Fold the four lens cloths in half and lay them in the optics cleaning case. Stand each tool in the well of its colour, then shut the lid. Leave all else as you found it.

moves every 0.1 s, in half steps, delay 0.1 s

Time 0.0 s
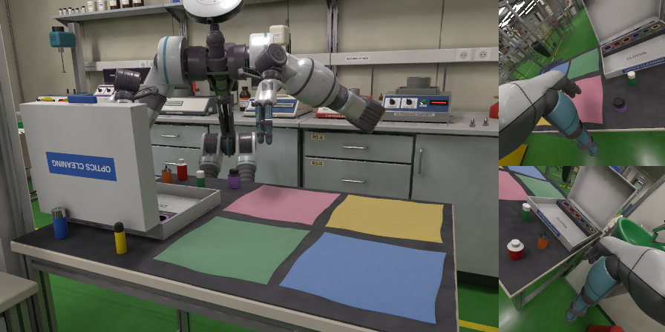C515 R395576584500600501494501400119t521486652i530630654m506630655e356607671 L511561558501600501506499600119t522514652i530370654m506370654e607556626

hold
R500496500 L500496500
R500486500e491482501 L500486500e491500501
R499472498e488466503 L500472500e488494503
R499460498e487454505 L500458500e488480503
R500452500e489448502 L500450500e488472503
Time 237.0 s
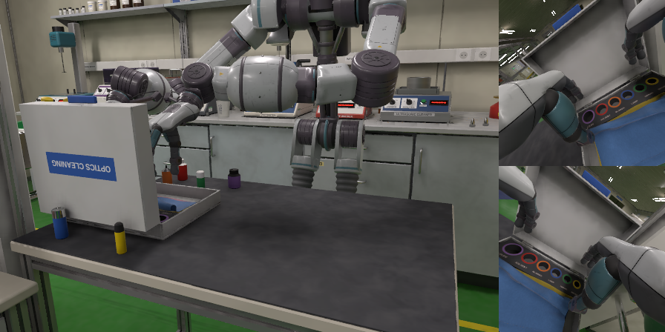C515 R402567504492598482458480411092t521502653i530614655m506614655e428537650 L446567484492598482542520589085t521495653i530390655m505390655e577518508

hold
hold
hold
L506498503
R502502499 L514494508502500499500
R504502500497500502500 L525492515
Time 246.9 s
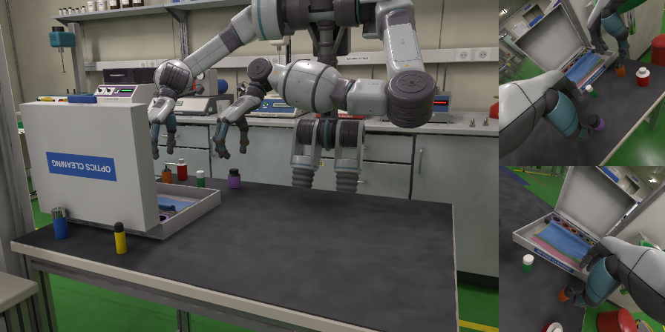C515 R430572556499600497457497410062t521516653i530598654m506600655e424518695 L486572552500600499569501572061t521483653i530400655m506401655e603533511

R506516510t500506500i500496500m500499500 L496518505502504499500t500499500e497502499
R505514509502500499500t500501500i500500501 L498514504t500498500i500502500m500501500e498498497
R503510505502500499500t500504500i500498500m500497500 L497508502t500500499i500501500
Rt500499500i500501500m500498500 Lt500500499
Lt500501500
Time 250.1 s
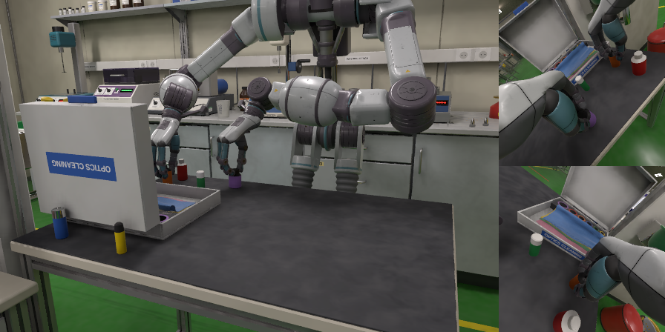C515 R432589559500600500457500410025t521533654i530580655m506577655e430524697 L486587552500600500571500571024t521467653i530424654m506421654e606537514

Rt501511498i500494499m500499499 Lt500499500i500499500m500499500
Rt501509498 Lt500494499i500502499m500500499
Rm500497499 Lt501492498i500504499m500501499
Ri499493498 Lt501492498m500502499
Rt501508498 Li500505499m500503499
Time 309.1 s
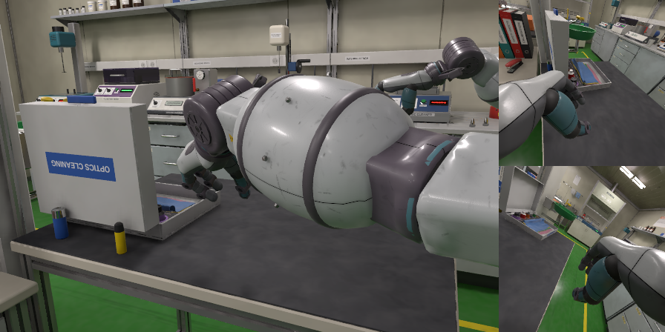C515 R591550527469594515416466541046t521525653i530591655m506591655e737548519 L488564430536577552585494448045t521474653i530409655m506409655e566533302

L476492444498492504500e522482478
L477492449498494504500e517482481
L480492454498494504500e517482481
L483492459500494504500e515480482
L487492462499496503500
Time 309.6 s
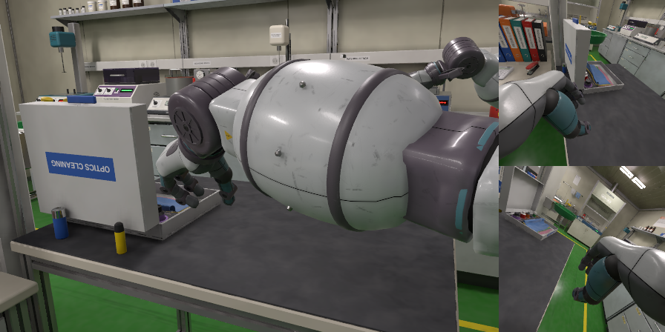C515 R591550527469594515416466541046t521525653i530591655m506591655e737548519 L481561414529580553589498454045t521474653i530409655m506409655e571527296

L488492468499496503500
L489492474
L493494481499498503500e508490490
L494496485e504488491
L497498490498500501500
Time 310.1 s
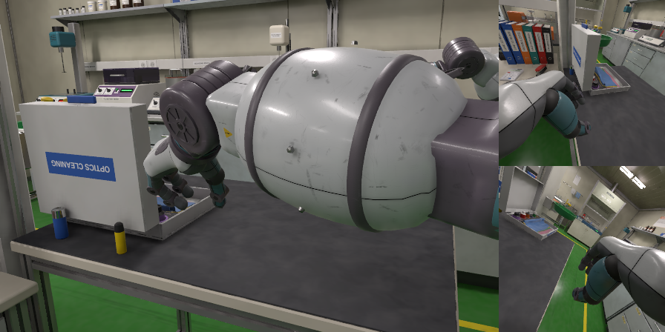C515 R591550527469594515416466541046t521525653i530591655m506591655e737548519 L478560407526581553590500457045t521474653i530409655m506409655e575524292

hold
hold
hold
hold
L488502507498498501500
L472506516
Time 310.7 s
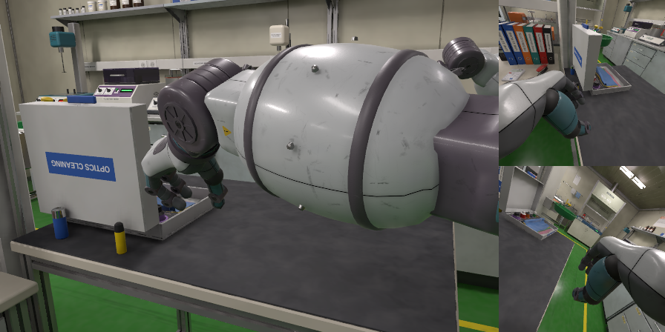C515 R591550527469594515416466541046t521525653i530591655m506591655e737548519 L477559406525581553590500457045t521474653i530409655m506409655e575523292

L449512528497500502500
L432518538495500503500
L417520549493500504500
L410522553491500505500
L407522555491500505500e396480545
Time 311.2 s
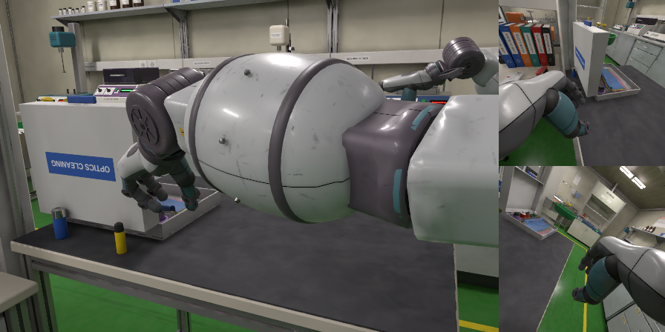C515 R591550527469594515416466541046t521525653i530591655m506591655e737548519 L463563414524583550590500457045t521474653i530409655m506409655e559523298

L410522553491498505500
L422520549493498504500
L434518541493498504500
L446518534
L458516532496500505500
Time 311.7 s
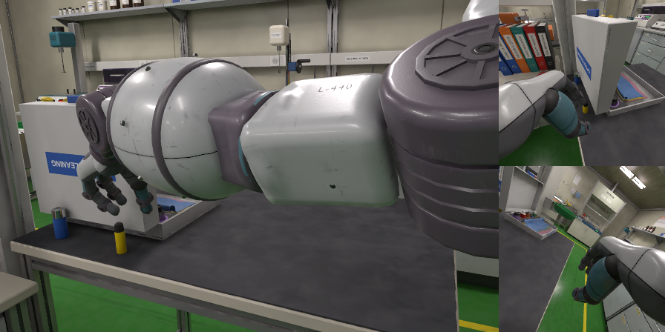C515 R590550527470594515416466541046t521525653i530591655m506591655e737548519 L442568426522587545590499457045t521474653i530409655m506409655e534518311

L464516530496500505500
L463516529495500503500
L469516526497498502500
L474514522497498502500
L482510517
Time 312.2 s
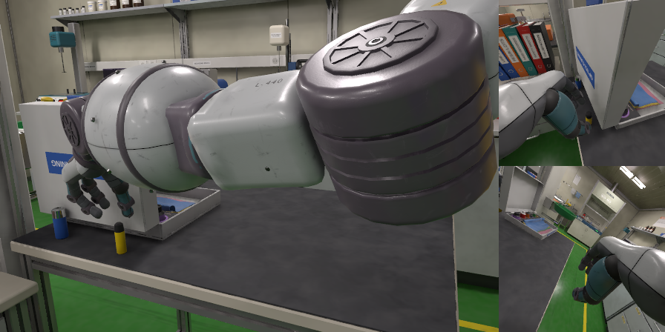C515 R591550527469594515416466541046t521525653i530591655m506591655e737548519 L430573435520589541590500457045t521474653i530409655m506409655e524517320

L488504512499500503500
L496502505
L498500501
Le496494498
hold
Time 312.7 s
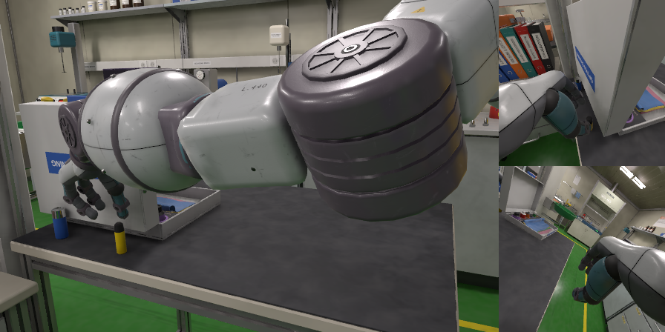C515 R591550527469594515416466541046t521525653i530591655m506591655e737548519 L427575437518590540591500458045t521474653i530409655m506409655e522518323

hold
L502504503
L505512504i500501500m500501500
L506520506
L505524509t500499500i500501500
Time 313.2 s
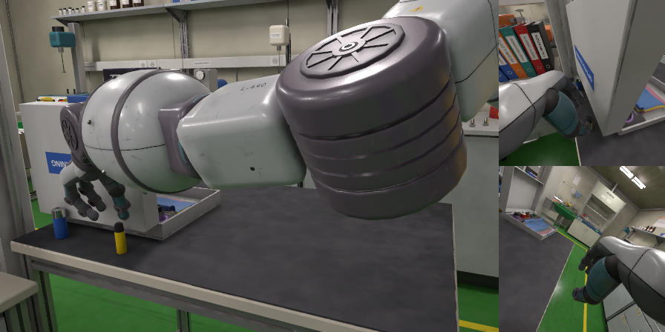C515 R591550527469594515416466541046t521525653i530591655m506591655e737548519 L428576438518590540591500458044t521474653i530410655m506409655e522518323

L505526509m500501500
L505526509t500498500i500501500m500502500
L506524510t501498500m500501500
L505522509t501494499i500504499m500502499
L504522507t500498500i500502500m500503500
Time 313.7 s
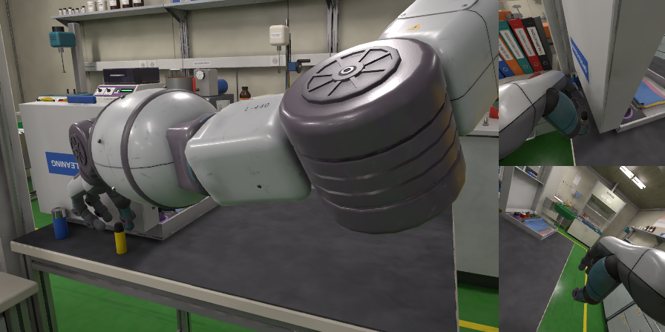C515 R591550527469594515416466541046t521525653i530591655m506591655e737548519 L429582440518590540591500458041t521473653i530411654m506411655e523522326

L504522507t500499500m500501500
L503518505t500496500i500502500m500502500
L502512503t500499500i500502500m500502500
L501506502t500499500i500501500m500501500
Lt500495499i500503499m500502499
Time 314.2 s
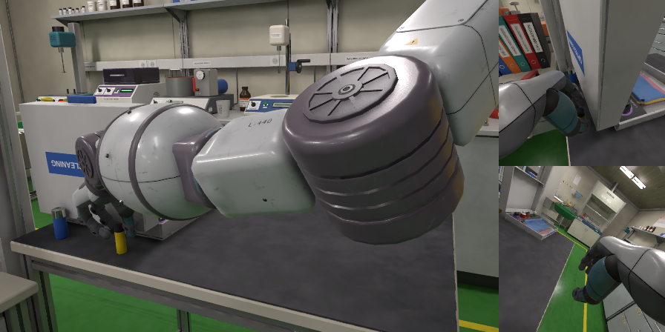C515 R591550527469594515416466541046t521525653i530591655m506591655e737548519 L430587442518590540591500458033t522468653i530415654m506414654e523524327

Lt500501500i500499500m500499500
Lt500498500i500501500m500501500
Lt500502501i500498501m500500501
Lt500497500i500503500m500504500
Lt500496500i500504500m500505500
Lm500505500
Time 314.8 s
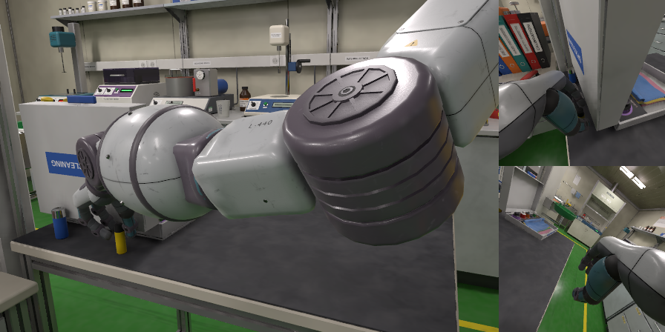C515 R591550527469594515416466541046t521525653i530591655m506591655e737548519 L430588442518590540591500458031t522467653i530415654m506416654e523525327

Lt500497500i500504500m500505500
Lt500497500i500504500m500505500
Li500504500m500505500
Lt499497500i500504500m500505500
Lt499497500i500504500m500505500
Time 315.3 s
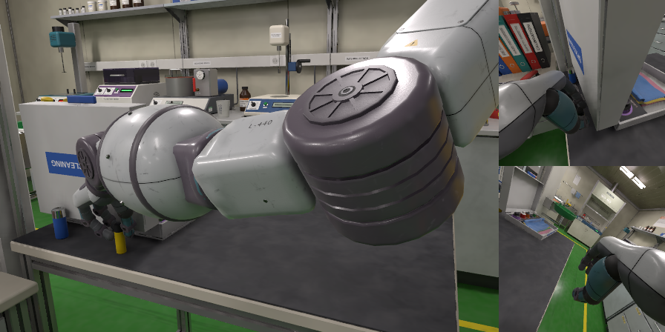C515 R591550527469594515416466541046t521525653i530591655m506591655e737548519 L430588442518590540591500458018t522462653i530422654m506424654e523525327

Lt499501500i500504500m500499500
Li500504500m500499499
Lt500501500i500504500
Li500504500
Li500505500
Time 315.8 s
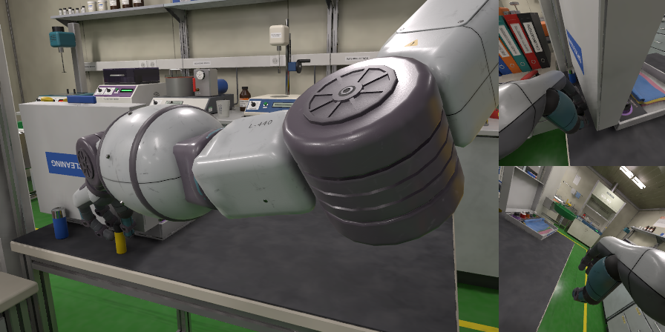C515 R591550527469594515416466541046t521525653i530591655m506591655e737548519 L430588442518590540591500458015t521462653i530428654m506425654e523525327

Li500505500
Li500505500
Lt500494499i500501499m500501500
Lt500492499i500502499m500502500
Li500501499
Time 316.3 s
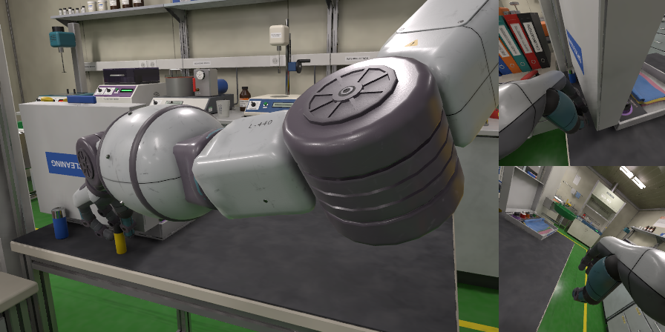C515 R591550527469594515416466541046t521525653i530591655m506591655e737548519 L430588442518590540591500458011t521461653i530434655m506425654e523525327

Li500502499m500503499
Lt500495499i500503499m500504499
Lt500494498i500504499m500505498
Lt500493498
Lt500492498i499504499m501506498
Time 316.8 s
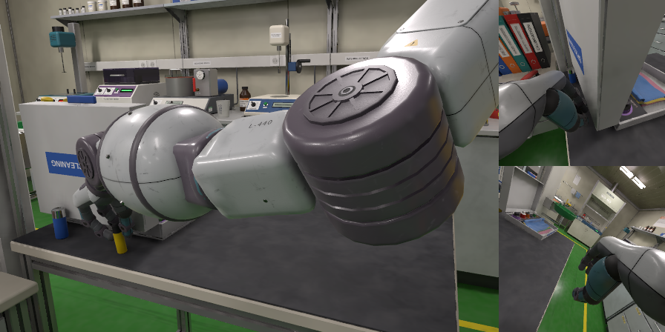C515 R591550527469594515416466541046t521525653i530591655m506591655e737548519 L430588442518590540591500458007t522458653i530435654m505425655e523525327

hold
L500498500
L500496500t500492498
L500494500
L500494500
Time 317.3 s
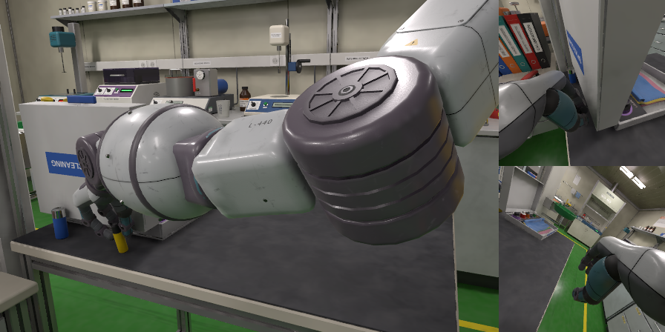C515 R591550527469594515416466541046t521525653i530591655m506591655e737548519 L430587442518590540591500458006t522458653i529437654m506425655e523524327

L500496500
L500496500
hold
hold
hold
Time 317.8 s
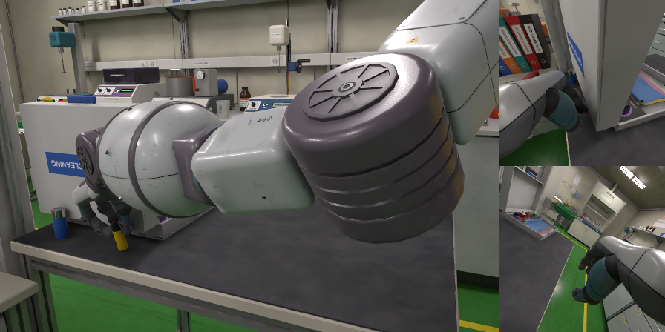C515 R591550527469594515416466541046t521525653i530591655m506591655e737548519 L430586442518590540591500458006t522457653i529436654m506425655e523524327

L511500496
L523498488m500507497
L542498480
L555498475
L565498469
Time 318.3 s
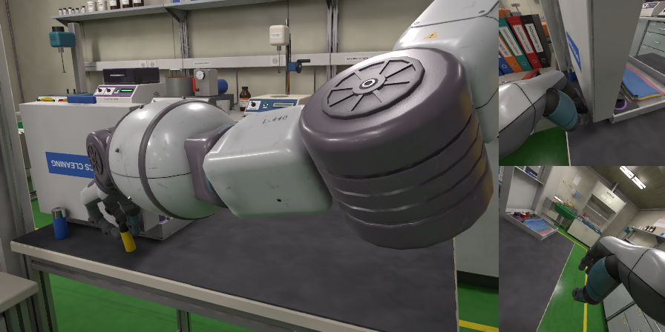C515 R590550527469594515416466541046t521525653i530591655m506591655e737548519 L435586440518590540591500458006t522457653i529437654m505425655e526523323

L568496466t500491497m501507497
L565496469t500490497i500504498m501508497
L559496474
L554496482
L552496490t499490497
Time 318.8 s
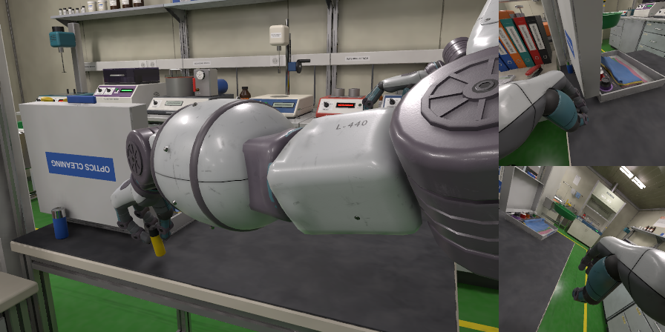C515 R591550527469594515416466541046t521525653i530591655m506591655e737548519 L453585431518590540591501458005t522457653i530438653m506426655e539523310

L553496499
L551496504
L542496508
L527496507i500502499m501509496
L514498504
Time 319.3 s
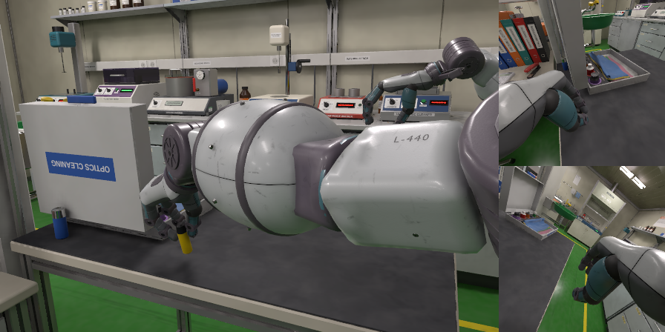C515 R591550527469594515416466541046t521525653i530591655m506591655e737548519 L466584431518590540591501458005t522457653i530438653m506425655e548526306

hold
hold
hold
L510500517497500502500t499492498i500501500m500507497
L521500536493500504500t499493498
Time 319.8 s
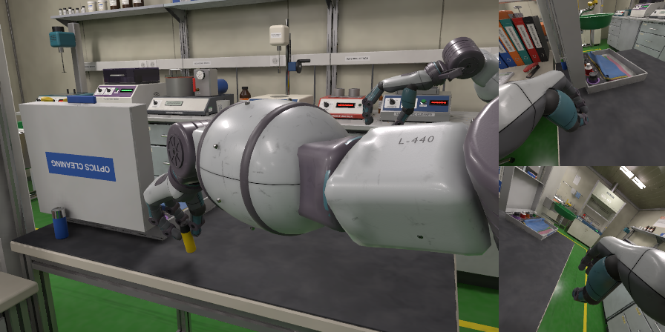C515 R591550527469594515416466541046t521525653i530591655m506591655e737548519 L467583431518590540591500458005t522457653i530437653m506425655e549526306

L535500559488500507500i500500501
L548502576485500509500t499494498
L554500584482500513500m501506497
L553500582484500512500i500501499
L542502568487500510500t499495498e483536554
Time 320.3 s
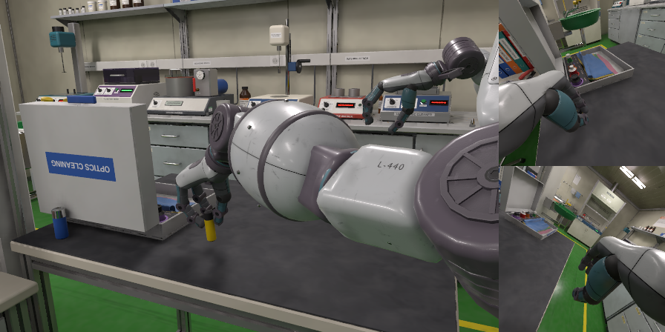C515 R591550527470594515416466541046t521525653i530591655m506591655e737548519 L478584449510596527590503457006t522457653i530437654m505425655e547536316

L530504547491500508500
L515506526t498495499
L508510509
L501512502
L501512502
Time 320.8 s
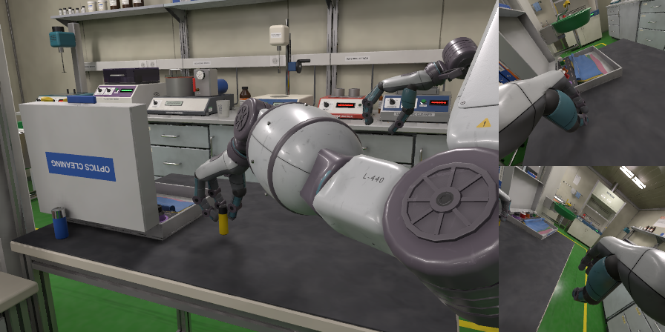C515 R591550527469594515416466541046t521525653i530591655m506591655e737548519 L484586458506597522590504458006t521458653i530437653m506425655e545543326

L501512502
L500508500
hold
L500500500
hold
hold
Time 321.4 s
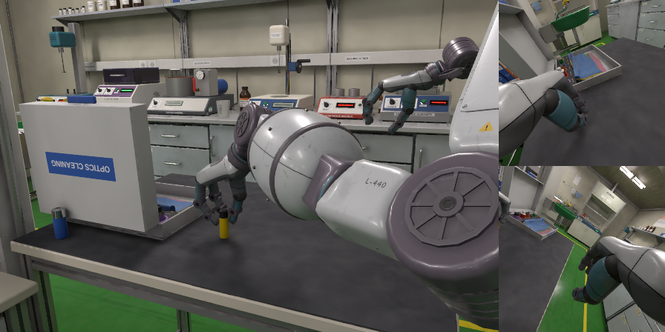C515 R591550527469594515416466541046t521525653i530591655m506591655e737548519 L484588458506597522590504457006t521458653i530437653m506425655e546544326

L500502500
Lt499496499i500499500m500504498
Lt500499500i500499500m500502500
Lt500501500m501500500
Lm500499500
Lt500501500i500499500
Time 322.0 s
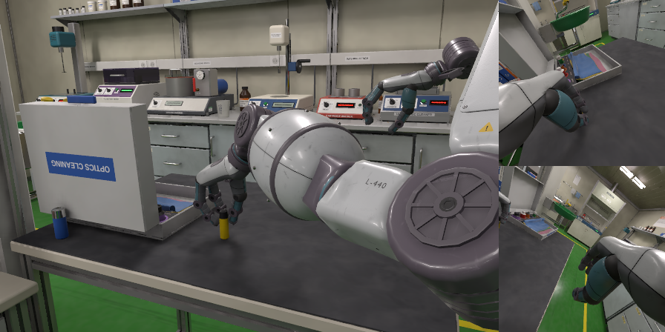C515 R591550527469594515416466541046t521525653i530591655m506591655e737548519 L484588458506597522590504457008t521458653i530436653m506424655e546544326

Lt500501500i500498500m500499499
Lt500503500i500496500m500497499
Lt500507500i500490501m500493500
Lt500509500i500484501m500491500
Lt500509500i500483501m500491500
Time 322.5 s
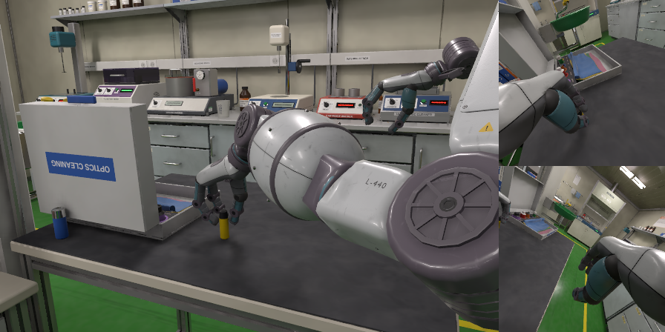C515 R591550527469594515416466541046t521525653i530591655m506591655e737548519 L484588458506597522590504457013t521461653i530433653m506422654e546544326

Lt500505500m500496500
Lm500499500
Li500498500m500501500
hold
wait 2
L499490498
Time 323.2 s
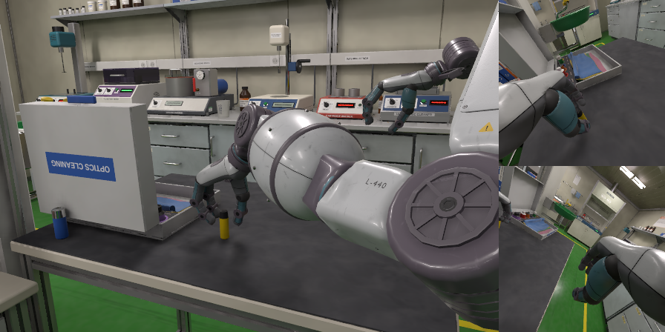C515 R591550527469594515416466541046t521525653i530591655m506591655e737548519 L484588458506597522590504457036t521471653i530414654m506413654e546544326

L499478498
L499466498
L500460496499500498500
L494454490501500497500
L489454481503500494500
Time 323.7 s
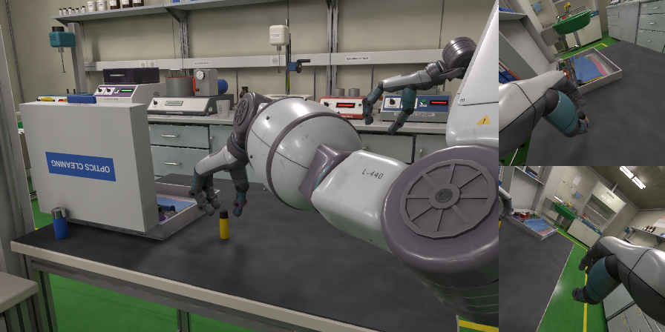C515 R591550527469594515416466541046t521525653i530591655m506591655e737548519 L484582457506597522590504457036t521471653i530414654m506413654e544542325

L485458471507500491500
L482464462508500490500t500501500i500498500m500498500
L474474453509500492500
L468484447510500494500m500499500
L461490437512500493500t500503500i500498500m500498500
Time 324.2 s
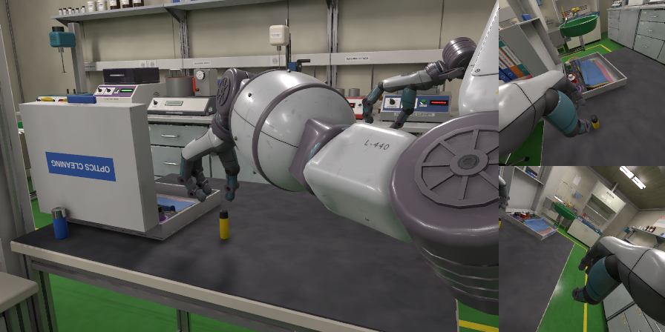C515 R591550527469594515416466541046t521525653i530591655m506591655e737548519 L479571449512595528591501458038t521471653i530413655m506412654e543534317

L454490430514500492500t500502500m500499500
L447492427515500494500t501504500i500497500m500497500
L445496430515500494500t501501500i500499500m500499500
L446498444515500494500t500504500i500497500m500496500
L447500457513500495500t500503500m500497500
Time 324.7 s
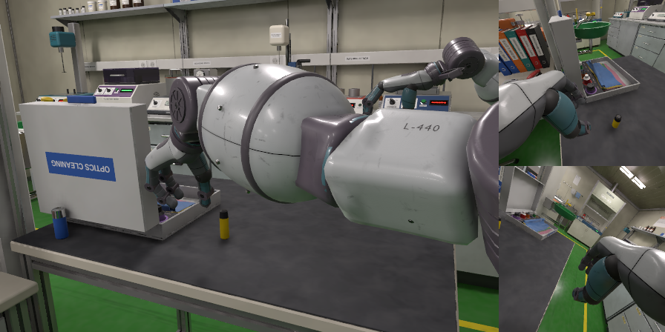C515 R591550527469594515416466541046t521525653i530591655m506591655e737548519 L467568432519590540590500457044t521474653i530410655m506409654e550527306

L441502475513498495500
L429504491513498495500
L414508507512500493500
L402512519510500494500
L400512527510500497500
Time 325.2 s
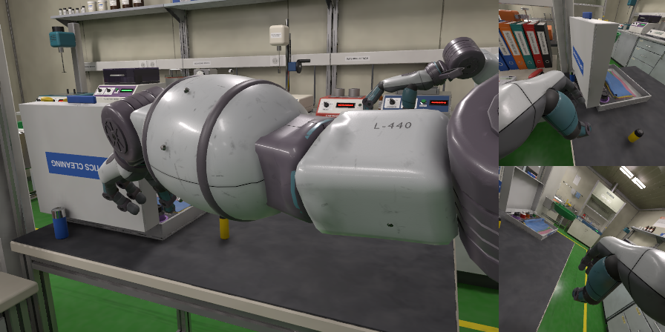C515 R591550527469594515416466541046t521525653i530591655m506591655e737548519 L450569427524583551590500457050t521477653i530407655m506407655e544526309

L404512531508498498500
L409510535506498499500
L413512542504498500500e435500571
L416512543504500500500e435492571
L417512540
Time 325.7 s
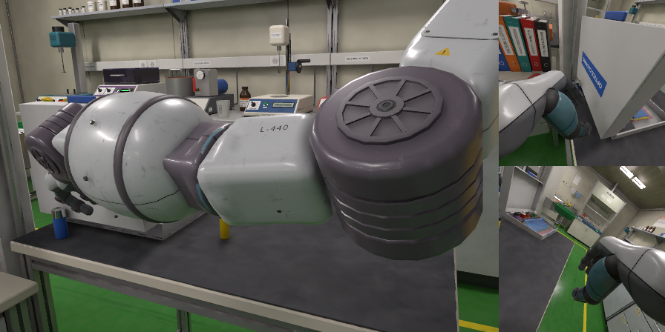C515 R591550527469594515416466541046t521525653i530591655m506591655e737548519 L424571435527578557590500457050t521477653i530407655m506406655e526526327

L418512539502498499500
L424514540502498499500
L426514539
L427512538501498502500
L429512537
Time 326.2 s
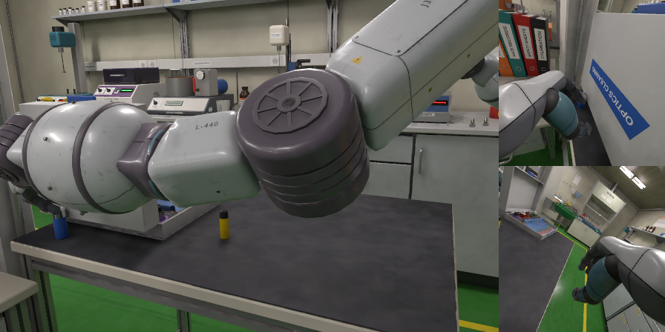C515 R591550527470594515416466541046t521525653i530591655m506591655e737548519 L402574445528575559590500457050t521477653i530407655m506406655e512527351

L434512534500500500500
L440510533500500500500
L454508527
L469506518
L483502510
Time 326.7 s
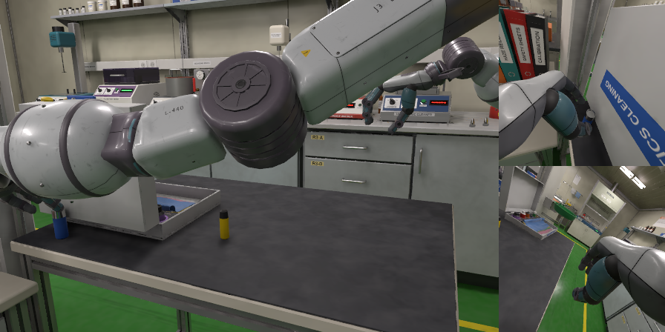C515 R590550527470594515416466541046t521525653i530591655m506591655e737548519 L386577454529574561590500457050t521477653i530407655m506406655e500521378

hold
hold
hold
hold
L502504503
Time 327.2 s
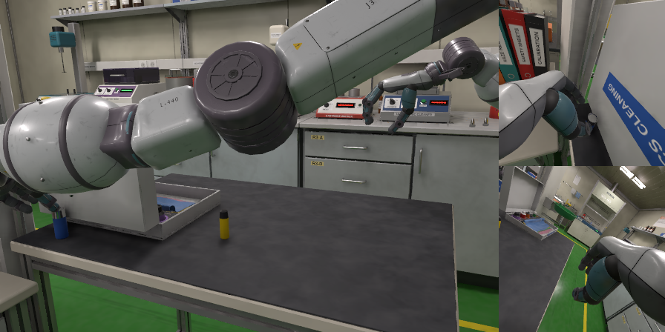C515 R591550527469594515416466541046t521525653i530591655m506591655e737548519 L384577455528575560591500457050t521477653i530407655m506406655e499519382

L506510506t500499500m500501500
L509514507
L511518507
L511520510
L509520511t500499500i500502500m500501500
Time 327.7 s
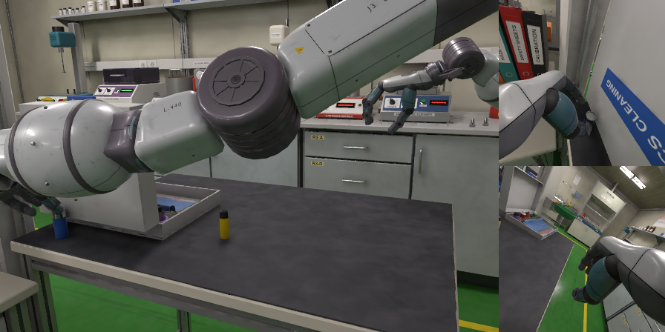C515 R591550527469594515416466541046t521525653i530591655m506591655e737548519 L385580456528575560591500458049t521476653i530407655m506407654e500521382

L507516512t500497500
L507516512t500499500i500501500m500501500
L506516510t500499500i500501500
L505516509t500495500i500503500m500502500
L502516508t500498500i500502500m500503500
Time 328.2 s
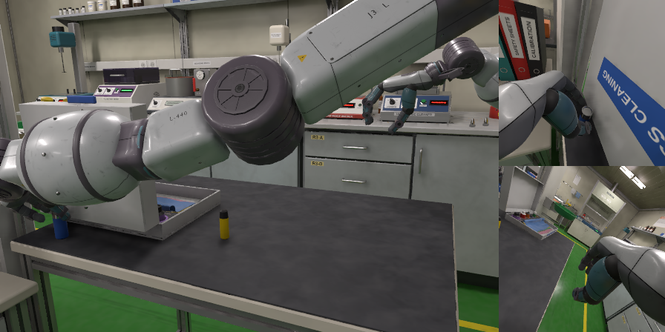C515 R591550527469594515416466541046t521525653i530591655m506591655e737548519 L387585459528575560590500457045t522475653i530409655m506408654e501523384

L502514508t500497500i500502500m500502500
L502508508t499500500
L503506505t500499500
Lt500501500m500501500
Lt500501500
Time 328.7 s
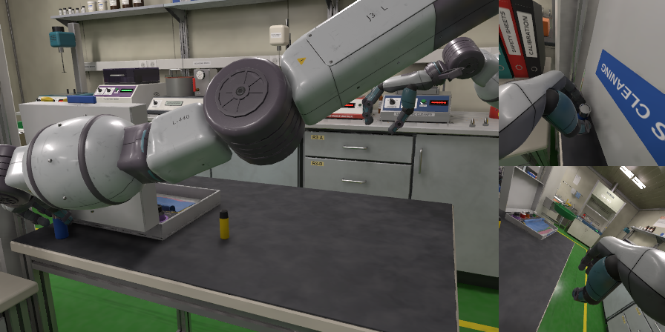C515 R591550527469594515416466541046t521525653i530591655m506591655e737548519 L388588461528575560591500458040t521472653i530412655m506411654e501524386

Lt500499500i500501500m500501500
Lt500495500i500505500m500504500
Lm500505500
Lt500495500i500505500m500505500
Lt500496500i500505500m500505500
Lt500496500i500505500m500505500
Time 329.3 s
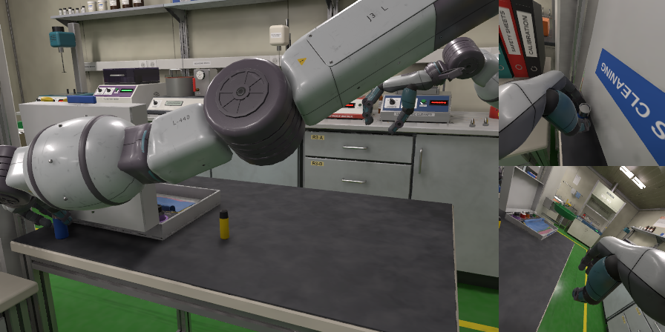C515 R591550527469594515416466541046t521525653i530591655m506591655e737548519 L388588461528575560591500458030t521467653i530417655m506416654e501524386

Lt500496500i500505500m500505500
Lt500501500i499500500m500505500
Li500499500m500505500
Lm500505500
Lt500497500i500502500m500500499
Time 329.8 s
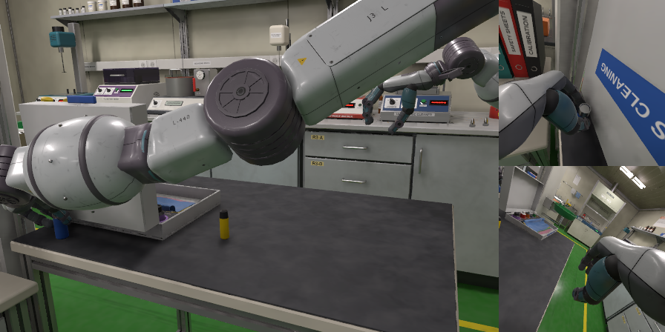C515 R591550527469594515416466541046t521525653i530591655m506591655e737548519 L388588461528575560591500458024t521466654i530420655m506424655e501524386

Lt500493499i500505499
Lt500494499i500504499m500499500
Lt500495499m500501500
hold
Li500504499m500502500
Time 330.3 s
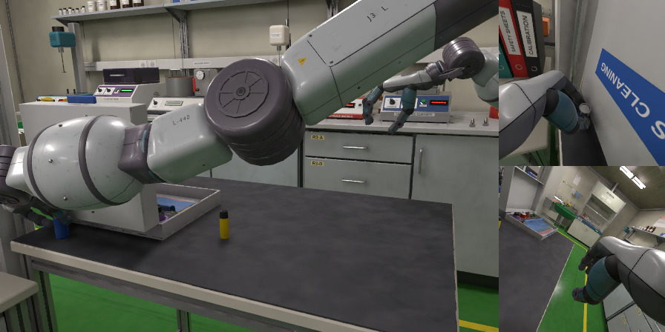C515 R591550527469594515416466541046t521525653i530591655m506591655e737548519 L388588461528575560591500458022t521465653i530421655m506424654e501524386

Lt500494499
hold
L501498497m500502499
L501496497i500505499
L501492495t501494498
L500490493
